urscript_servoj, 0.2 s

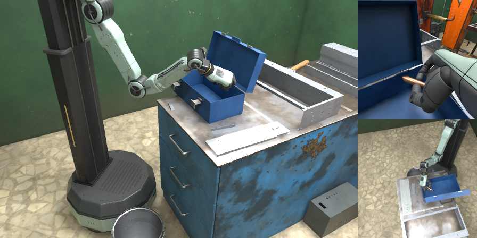R joints 2 21 108 27 -89 20, 671 125 952, 0 55 -83, 100 -1 -1, 3, tips 24 39 128, 24 68 131, 8 54 75, -13 52 67. Torso joints 597. Camera 848 -1235 1642, -24 80 -55, 96 30 0
servoj([0.0366, 0.3689, 1.8936, 0.4743, -1.5518, 0.3482])
rq_move(248)
set_thumb([0.024, 0.039, 0.128])
set_index([0.024, 0.068, 0.131])
set_middle([0.008, 0.054, 0.075])
set_ring([-0.013, 0.052, 0.067])
set_torso([0.597])

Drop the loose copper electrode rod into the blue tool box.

servoj([-0.0038, 0.3213, 1.8819, 0.4797, -1.5704, 0.3081])
rq_move(255)
set_thumb([0.027, 0.057, 0.120])
set_index([0.029, 0.050, 0.120])
set_middle([0.008, 0.053, 0.076])
